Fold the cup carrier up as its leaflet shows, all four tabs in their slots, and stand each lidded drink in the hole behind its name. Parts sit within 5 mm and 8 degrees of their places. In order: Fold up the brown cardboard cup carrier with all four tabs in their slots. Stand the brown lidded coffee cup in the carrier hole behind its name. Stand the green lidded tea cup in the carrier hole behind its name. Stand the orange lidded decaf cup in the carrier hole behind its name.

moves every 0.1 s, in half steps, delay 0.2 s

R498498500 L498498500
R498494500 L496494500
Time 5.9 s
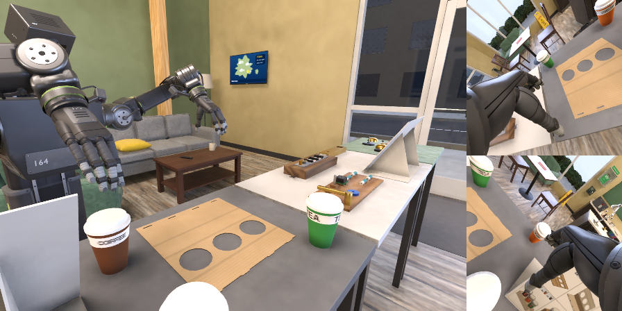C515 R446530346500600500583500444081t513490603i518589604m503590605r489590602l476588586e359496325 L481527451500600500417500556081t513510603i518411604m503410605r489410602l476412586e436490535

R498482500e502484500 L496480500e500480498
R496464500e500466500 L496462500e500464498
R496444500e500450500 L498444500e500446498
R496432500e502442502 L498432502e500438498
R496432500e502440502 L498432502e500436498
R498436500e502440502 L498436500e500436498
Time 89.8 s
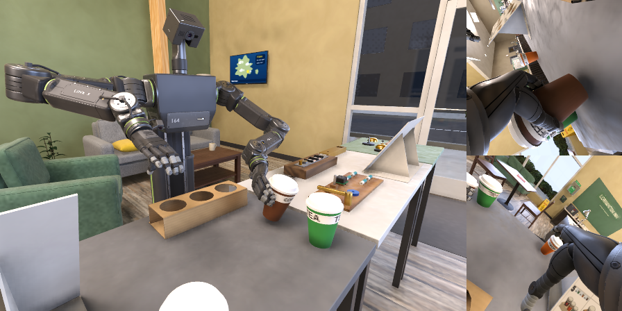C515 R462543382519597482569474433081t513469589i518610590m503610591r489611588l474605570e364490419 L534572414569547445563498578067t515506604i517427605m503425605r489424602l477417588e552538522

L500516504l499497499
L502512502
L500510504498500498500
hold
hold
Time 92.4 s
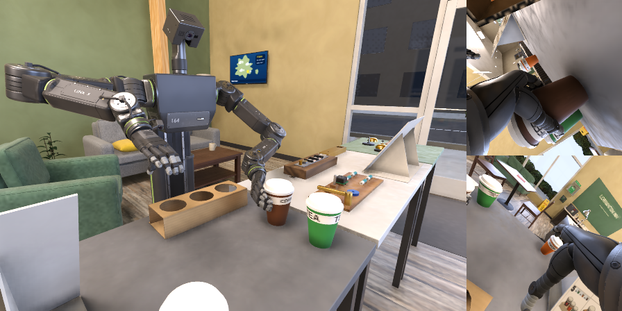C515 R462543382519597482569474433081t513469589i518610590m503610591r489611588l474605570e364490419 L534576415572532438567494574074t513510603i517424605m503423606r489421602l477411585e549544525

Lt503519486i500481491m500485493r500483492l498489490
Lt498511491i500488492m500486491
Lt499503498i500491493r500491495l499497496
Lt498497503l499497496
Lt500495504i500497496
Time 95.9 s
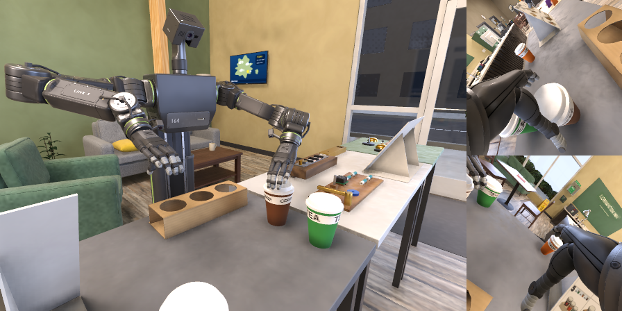C515 R462543382519597482569474433081t513469589i518610590m503610591r489611588l474605570e364490419 L536561417498600497549503587081t513524594i517397595m504393593r489396593l476400576e554524511

Lt500495503i500505503m500507504r500504503l500503503
Lt500490507i501509506m500511507r500509505l500508506
Lt500489506i500513507m500512507r500514506l500510508
Lt500492505i500514506m500512505r500513504l500510507
Lt500492503i500504501m500512502r500511502l500509506
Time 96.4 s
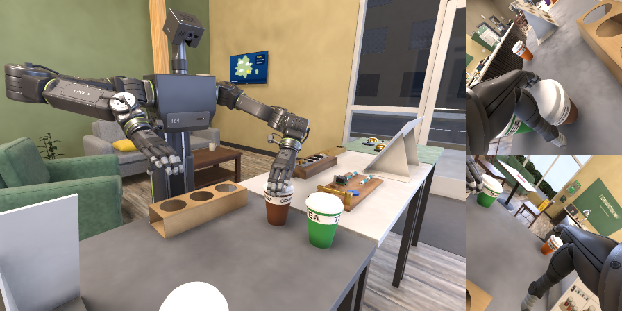C515 R462543382519597482569474433081t513469589i518610590m503610591r489611588l474605570e364490419 L536564417499600497549503587081t513521598i517402600m504402600r489401598l476405580e554525511

Lt500490503m500511501r500510501l500509505
Lt500491503i500502501m500501501r500502500l500502501
Lt500478504i500510503m500505501r500501501
Lt500464503i499518504m500510501r501502501
Lt501461502i499519503m500513500r501507501
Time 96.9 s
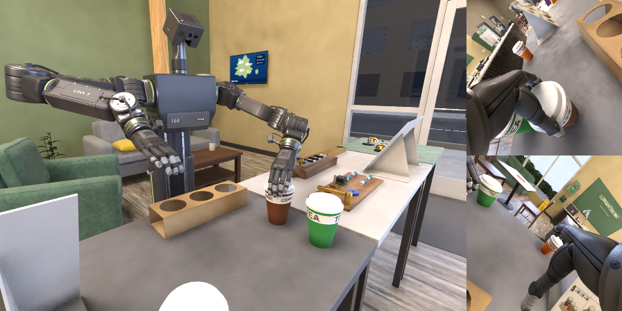C515 R462543382519597482569474433081t513469589i518610590m503610591r489611588l474605570e364490419 L536564416499600497549503587081t513512603i518410604m503413605r489416602l476418589e554525511

L500500502t501460502i499521504m500516500r501507501l500499500
Li499522504l500501500
Li499521504m501516500r501507501
hold
hold
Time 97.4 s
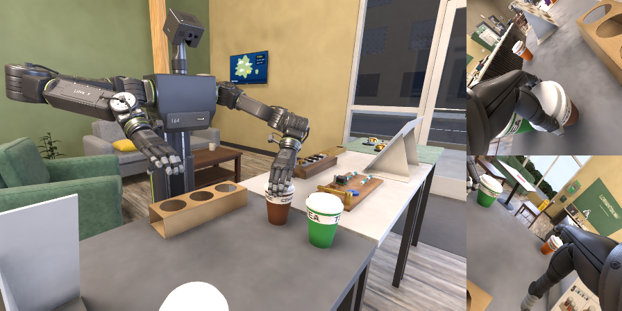C515 R462543382519597482569474433081t513469589i518610590m503610591r489611588l474605570e364490419 L536564417499600497549503587081t513510603i518412604m503412605r489415602l477418589e554525511

L500498502
L500492502
L500488502
L500484502
L500484504t499460502
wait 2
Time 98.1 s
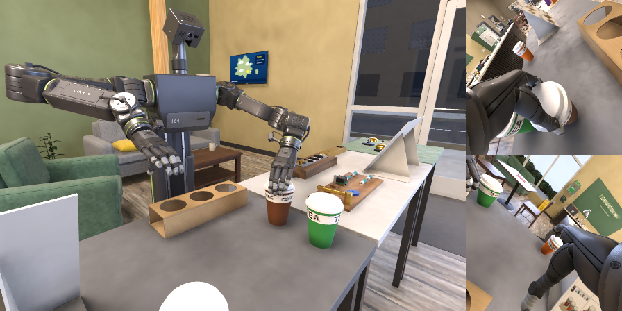C515 R462543382519597482569474433081t513469589i518610590m503610591r489611588l474605570e364490419 L536563417499600497549503587081t514509604i518413605m503413605r489416602l477419589e554524511

Lt499462501i498516503r501505500
hold
hold
L496504498
L496506494t499472502i499513502m501510500l500501501
L496506494t500491502i500504501m500503500r500501500l500500501
